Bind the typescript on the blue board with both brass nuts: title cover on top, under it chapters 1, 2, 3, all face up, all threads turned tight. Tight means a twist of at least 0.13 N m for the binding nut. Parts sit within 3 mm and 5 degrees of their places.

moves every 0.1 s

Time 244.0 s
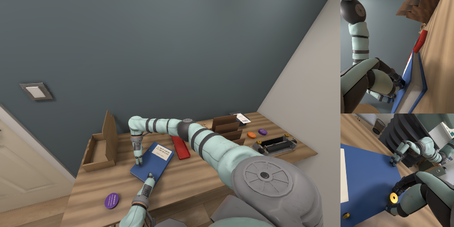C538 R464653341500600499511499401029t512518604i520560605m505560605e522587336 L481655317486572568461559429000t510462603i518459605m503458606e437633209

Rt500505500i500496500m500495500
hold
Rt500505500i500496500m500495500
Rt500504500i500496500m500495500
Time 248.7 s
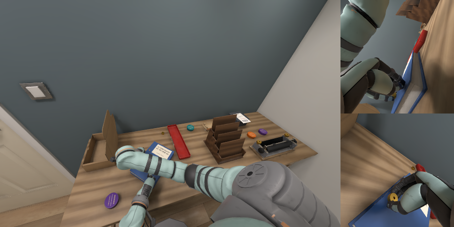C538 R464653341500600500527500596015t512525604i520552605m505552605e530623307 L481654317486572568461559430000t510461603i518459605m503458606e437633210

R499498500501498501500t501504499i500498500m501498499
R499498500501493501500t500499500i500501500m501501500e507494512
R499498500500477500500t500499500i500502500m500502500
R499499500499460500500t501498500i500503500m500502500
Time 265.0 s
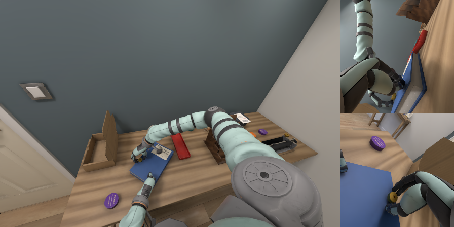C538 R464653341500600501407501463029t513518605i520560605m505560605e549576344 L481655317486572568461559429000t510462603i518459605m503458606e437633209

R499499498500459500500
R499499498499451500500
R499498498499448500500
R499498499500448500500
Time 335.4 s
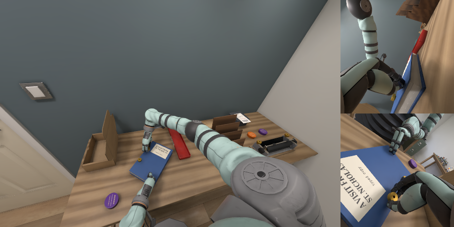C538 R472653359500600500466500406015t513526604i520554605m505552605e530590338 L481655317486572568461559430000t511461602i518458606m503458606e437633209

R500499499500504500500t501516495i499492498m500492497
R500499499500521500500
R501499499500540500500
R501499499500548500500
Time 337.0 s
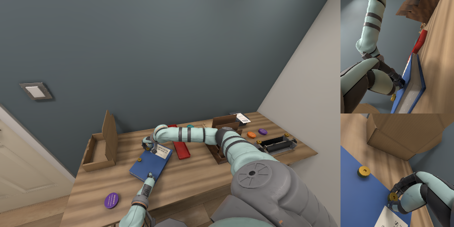C538 R472653359500600500415500553014t512525605i520553605m505552605e563596334 L481655317486572568461559430000t511461602i518458605m503458606e437633210

R499499499500532500500
R499499499501534500500
R499499499501537499500
R499499500500540499500
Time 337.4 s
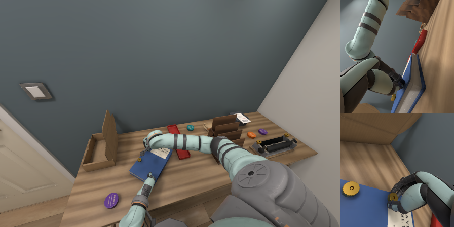C538 R472653359500600500452500588014t512525605i520552605m505552605e557605329 L481655317486572568461559430000t511461602i518458605m503458606e437633210

R499499500500541499500
R499498500501543499500
R499498500501546499500e454524474
R499498500501548499500
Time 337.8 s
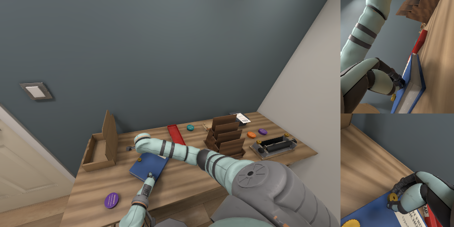C537 R472653359499600500515501599014t512525605i520552605m505551605e542616319 L481655318486572568461559430000t511461602i518458606m503458606e437633210

R499498500501549499500
R499498501500550499500t506518494i499496499
R499498500500547499500e436495467
R500499498500529498500
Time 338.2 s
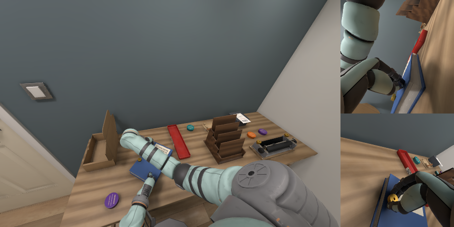C537 R472653360498600500577501564014t511524605i520551605m505552606e516620304 L481655318486572568461559430000t511460602i518457606m503458606e437633210

Rt506519493i499498499
hold
Rt503517494i499495498
Rt502513496i499496499m500494497
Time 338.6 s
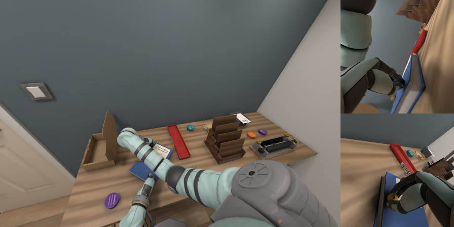C537 R472653359499600501583500556014t514526604i520553605m505552606e513619302 L481655318486572568461559430000t511460602i518457606m503458606e437633210

R500499500499498499500t500504499i500498500m500498499
R499499500499492499500t500499500i500501500m500501500e503503499
R499499500499475500500t500499500i500501500m500501500
R500499500499457500500t500498500i500502500m500502500
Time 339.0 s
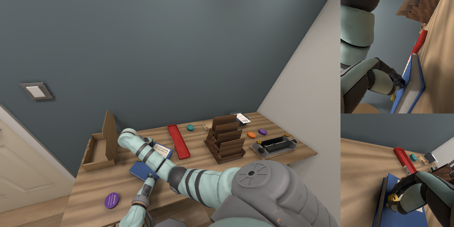C537 R472653360500600501577500564017t513524605i520553605m505554606e517621303 L481655317486572568461559430000t511460602i518457606m503458606e437633210

R501500499499449499500t500498500i500503500m500502500
R501501498499447499500t500495500i500506500m500506500e563491536
R501501497498447499500t499495499i500504500
R502500498498447499500i500503500m500503499
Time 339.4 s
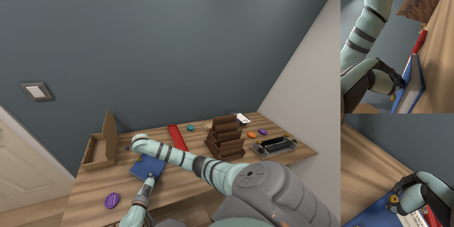C538 R471653360500600501504499600026t514520605i520558605m505559606e543618317 L481655317486572568461559430000t511461602i518457606m503458606e437633210

R502500499498447499500t499499500
R502500499498448500500e541465527
R501499499499452500500
R501498499499456500500
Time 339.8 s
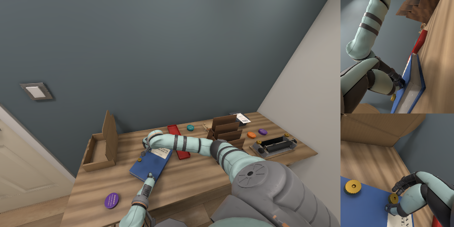C537 R471653359500600501434500575028t513518605i520559605m505560605e560605328 L481655317486572568461559430000t511461602i518457606m503458606e437633210

R501499500499459500500
R501499501499463500500
R500498501499467501500
R500498501499469501500
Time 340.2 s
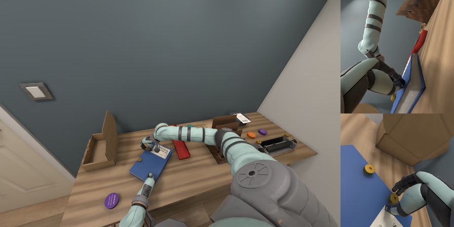C537 R471653359500600500406500534028t513519605i520559605m505560605e563595334 L481655317486572568461559430000t511461602i518457606m503458606e437633210

R501498500500469500500
R500498500500468500500
R500498500499463500500
R500498499499457500500
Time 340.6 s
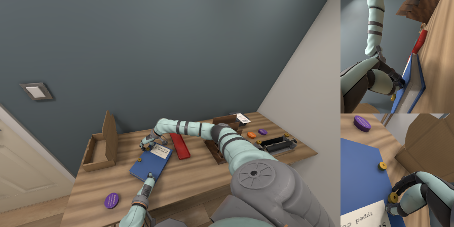C537 R472654359500600500402500479028t513519605i520559605m505560605e557592337 L481655317486572568461559430000t511461602i518457606m503458606e437633209

R499498499500453500500
R499498499500450500500
R499498499500448500500
R500498499500451500500
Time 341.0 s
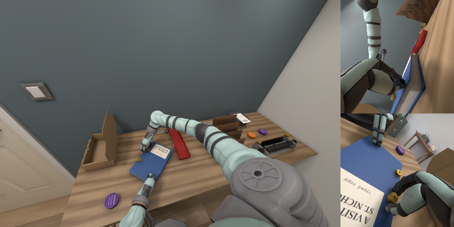C538 R471653359499600500442499418028t513519605i520559605m505560605e538592338 L481655317486572568461559430000t511461602i518457606m503458606e437633209

R500497499500470499500
R500498499501489499500
hold
hold
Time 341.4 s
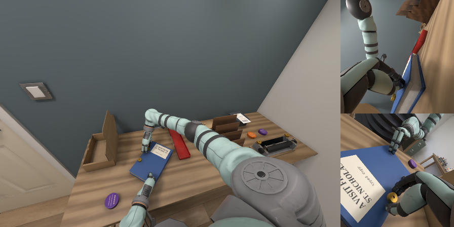C538 R471653359499600500467500406028t513519605i520559605m505560605e529590337 L481655317486572568461559430000t511461602i518457606m503458606e437633209

Rt500504500i500498500m500498500
Rt500506500i500496500m500496500
Rm500496500
Rt500505500i500496500m500496500
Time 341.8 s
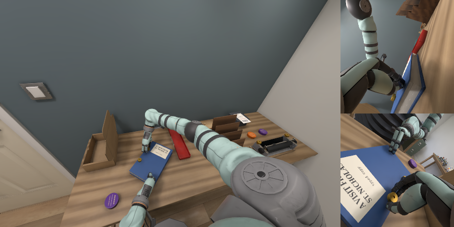C538 R471653359500600500466500406021t513523605i520556605m505557605e529590337 L481655317486572568461559430000t511461602i518457606m503458606e437633209

Rt500502500i500496500m500496500
Rt500499499i500496500m500496500
Ri500501500m500496500
Rt500499500m500495500
Rt500504500i500498500m500499500
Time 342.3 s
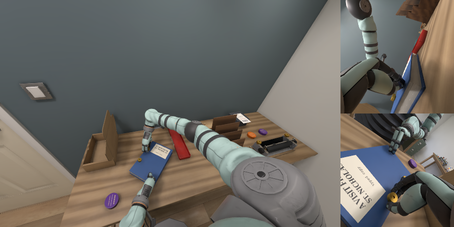C538 R471653359500600500466500406019t513522604i520555605m505552606e529590337 L481655317486572568461559430000t511461602i518457606m503458606e437633209

Rt501510498i499494499m500497498
R501498499500503500500
R501499499500521500500i499496499
R500499499500540500500t501509498i499495499m500496499
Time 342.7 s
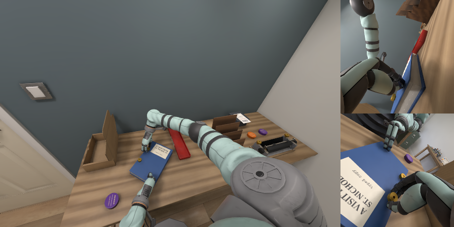C538 R472653359500600500447500415015t512525604i520553605m505552605e534591338 L481655317486572568461559430000t511461602i518457606m503458606e438633209

R501499499500548500500t501511497i499495498m500496498
R501499499500549500500t501512497i499494498m500495498
R500499499500546501500t502514496i499493498m499494498
R500499499500541501500t503515495i499493498m499493497
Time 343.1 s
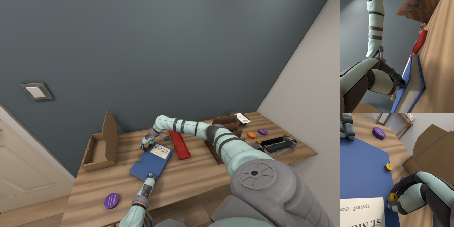C537 R471653359501600500405501470015t511525604i520553605m505552605e554593337 L481655317486572568461559430000t511461602i518457606m503458606e437633209

R500498499500535501500
R500498499500530501500
R500498499500526501500
R499499498500524500500
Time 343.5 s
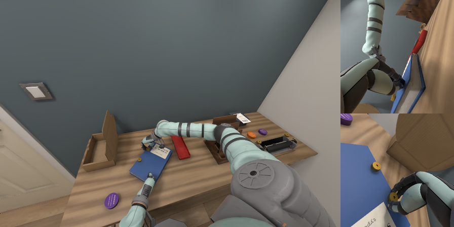C538 R472653359500600500401500514014t512525604i520553605m505551605e562591336 L481655317486572568461559430000t511461602i518458606m503458606e437633209

R499499499500524500500
R500498499500524500500
R500498498500525500500
R499499499501526500500
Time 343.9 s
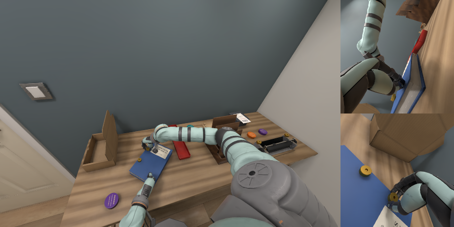C538 R472653359500600500413500548014t511525604i520552605m505551605e563595334 L481655317486572568461559430000t511461602i518458605m503458606e437633209

R499499499501529500500
R500498499500532499500
R499498499500534499500
R499499499500536500500
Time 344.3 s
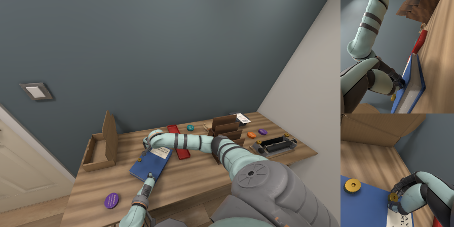C538 R471653359500600499445500584014t511525604i520552605m505551604e559603330 L481655317486572568461559430000t511461602i518458606m503458606e437633209

R499498499501539500500t504515495i499493498m500494498
R499498499501542499500
R499498499500544499500e459525479
R499498499500546499500
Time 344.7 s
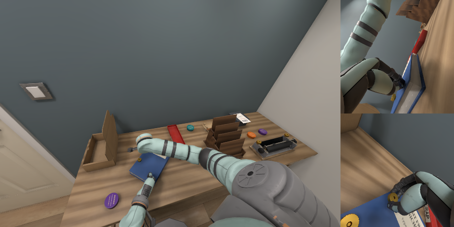C537 R471653359499600500506500600014t511525604i520552605m505551605e546614322 L481655317486572568461559430000t511461602i518457606m503458606e437633210

R499498500500548499500
R499497500500549499500
R499497500500550498500
R499498499500547498500t505517495i499495498
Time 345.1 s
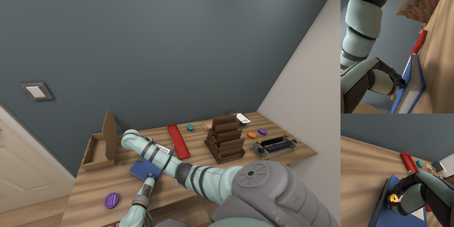C537 R472653360499600500572501569014t511524604i520550605m505552605e522621307 L481655318486572568461559430000t511460602i518457606m503458606e437633210

R499499497500528498500
R499499497500509499500
hold
hold
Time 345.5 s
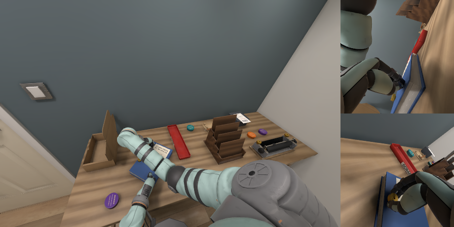C537 R471653359499600501583500556014t513526604i520552605m505552605e513619302 L481655317486572568461559430000t511461602i518457606m503458606e437633210

R500499499499498499500t502507498i499496499m500496498
R500499499499492499500t499500500i500499500m500500501e503503499
R500499500500475500500t500499500i500501500m500501500
R500499500500458500500t500499500i500502500m500502500
